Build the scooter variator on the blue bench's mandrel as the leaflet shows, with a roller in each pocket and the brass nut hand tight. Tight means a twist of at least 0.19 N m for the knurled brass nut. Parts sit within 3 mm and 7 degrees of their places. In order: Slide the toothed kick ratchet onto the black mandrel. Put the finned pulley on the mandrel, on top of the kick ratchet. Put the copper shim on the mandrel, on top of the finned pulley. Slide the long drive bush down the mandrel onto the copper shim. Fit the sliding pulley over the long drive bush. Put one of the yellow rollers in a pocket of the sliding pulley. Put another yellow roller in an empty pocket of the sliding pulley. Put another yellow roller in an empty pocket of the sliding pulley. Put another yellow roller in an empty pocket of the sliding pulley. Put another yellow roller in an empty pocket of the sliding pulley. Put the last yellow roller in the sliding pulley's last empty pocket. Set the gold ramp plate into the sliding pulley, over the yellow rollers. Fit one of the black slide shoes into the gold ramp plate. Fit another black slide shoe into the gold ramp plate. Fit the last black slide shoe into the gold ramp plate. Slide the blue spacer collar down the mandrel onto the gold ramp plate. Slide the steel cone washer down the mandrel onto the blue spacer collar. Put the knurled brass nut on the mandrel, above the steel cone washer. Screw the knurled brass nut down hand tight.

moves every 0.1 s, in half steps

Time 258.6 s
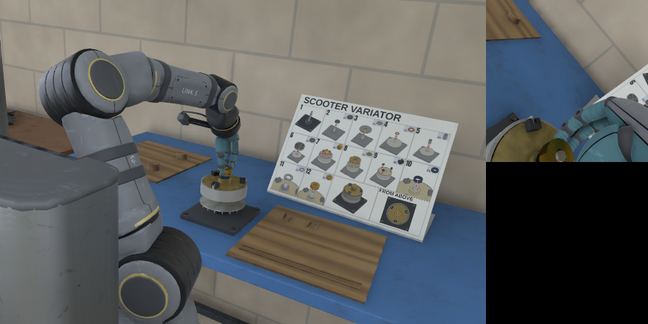C519 R500582474500600500538500593026t510520604i521558605m505559605e453527381

R500500500500536500500t510524492
R500500500500532500500
R502500501500526500500t512524492
R503500499500518500500
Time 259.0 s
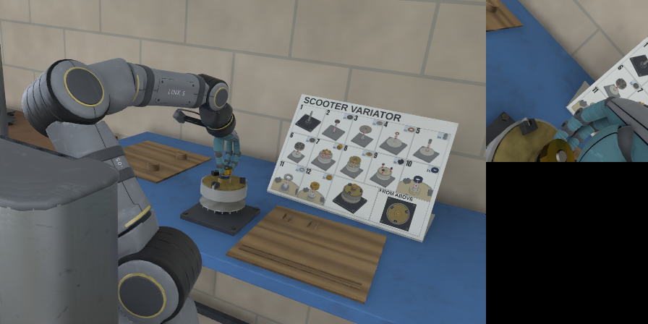C519 R500582474500600501551500586026t508521604i521558605m505560605e446531384

Rt514524492m499487495
hold
hold
Rt515524491
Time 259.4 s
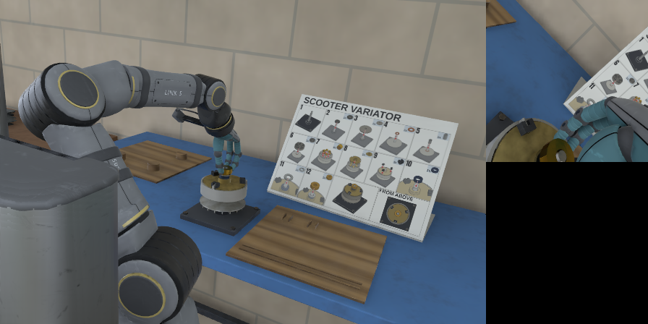C519 R500582474500600501555500583026t509520604i521558605m505559605e445532384

hold
Rt511519495i497490498m499490497
R500498500t503506499i499496499m500497499
Rt499500500i500500499m500501500
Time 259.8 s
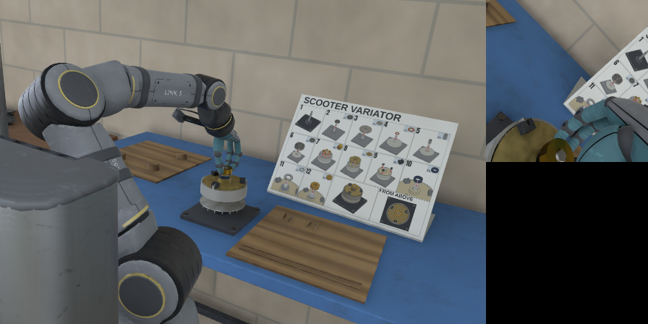C519 R500582474500600501555500583027t510520604i521559605m505560605e445532384

Rt499499500i500501500m500501500
Rt500498500i500501500m500502500
Rt501498500i500502500m500502500
Rt501493500i500505500m500505500
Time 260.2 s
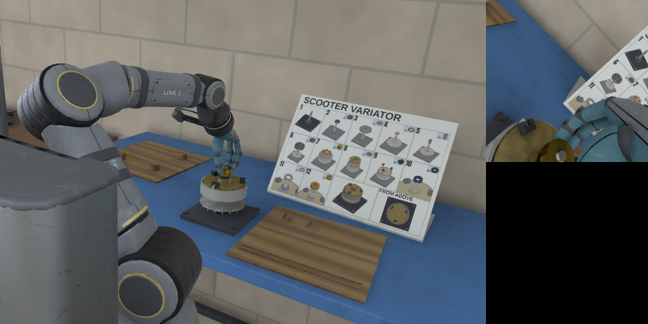C519 R500582474500600500556500583032t509518604i521561605m505563605e445533385

Rt502489500i499512500m500510500
Rt503486500i499515500m500514500
Ri499510500m500509500
Rt502494500
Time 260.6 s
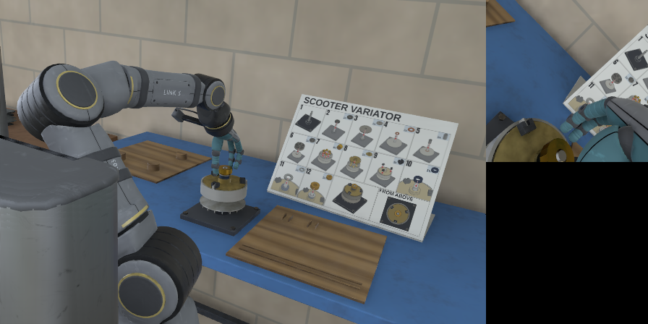C519 R500582474500600500556500583059t512504604i520575605m505575606e445533385

hold
hold
Re518486491
Re538470481
Re558458471
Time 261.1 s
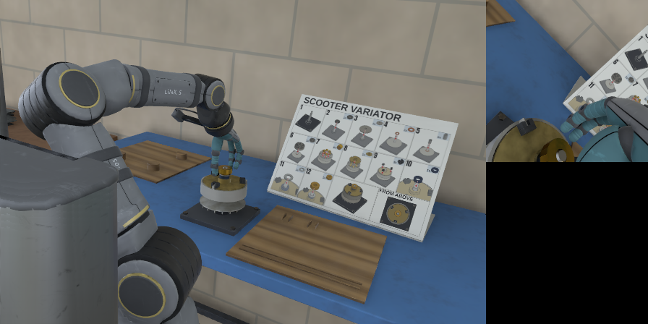C519 R500582474500600500556500583060t512503604i520576605m505576606e446531384

Re570456468
Re573458470
R502490501e568466474
R502472501e552474477
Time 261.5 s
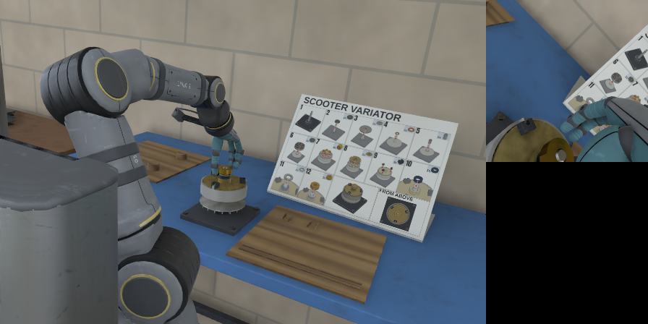C519 R500582474500600500556500583060t512503604i520576605m505576606e457525379

R500448494
R496424480
R494410462
R489406446
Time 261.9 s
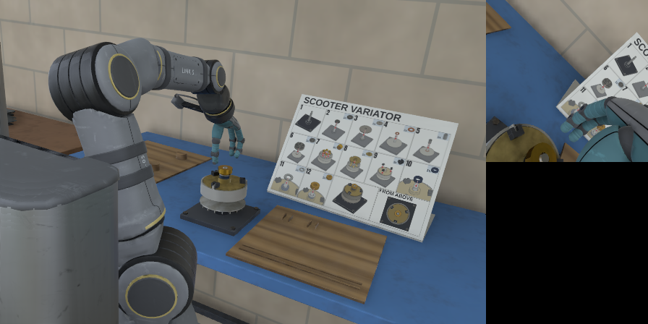C519 R499573472500600501556499583060t512503604i520576605m505576606e459523375

R489414439
R489430444
R493450458
R496470473
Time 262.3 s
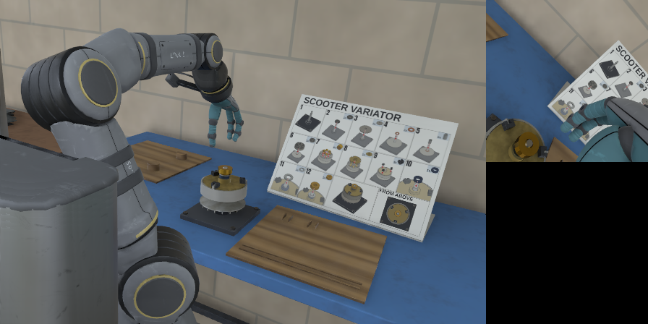C519 R497561463500600501556499583060t512503604i520576605m505576606e455525368

R500486487
hold
hold
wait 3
R503502503
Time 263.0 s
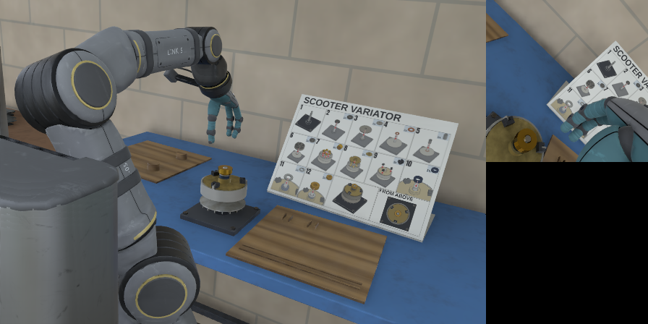C519 R497560461500600500556500583060t512503604i520576605m505576606e454525367

hold
hold
hold
hold
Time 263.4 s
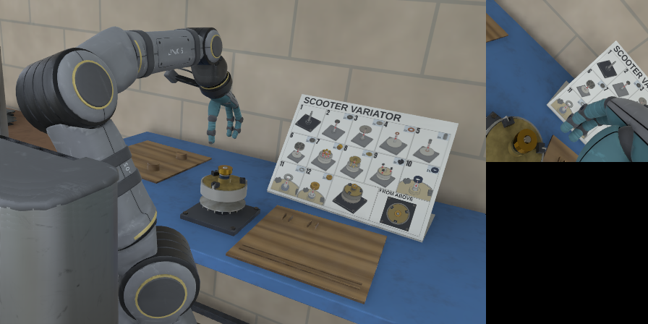C519 R497560462500600500556500583060t512503604i520576605m505576606e454525367

hold
hold
hold
hold
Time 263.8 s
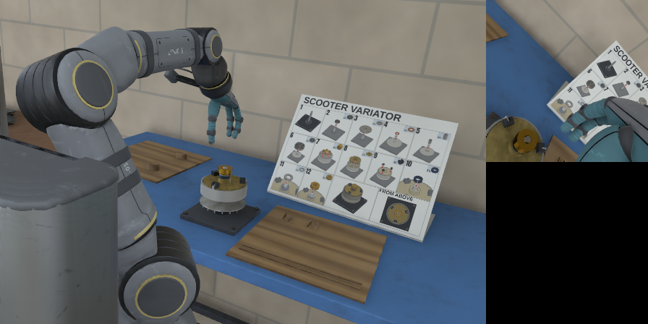C519 R497560462500600500556500583060t512503604i520576605m505576606e454525367

hold
hold
hold
hold
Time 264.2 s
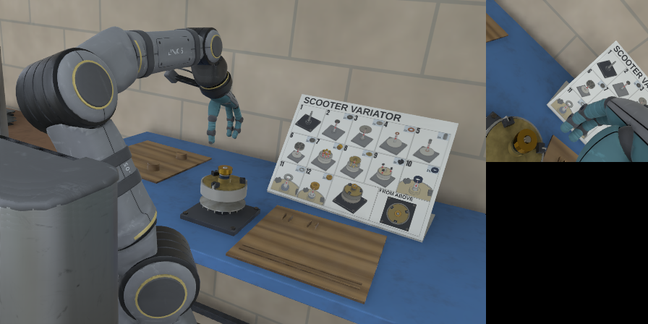C519 R497560462500600500556500583060t512503604i520576605m505576606e454525367

done
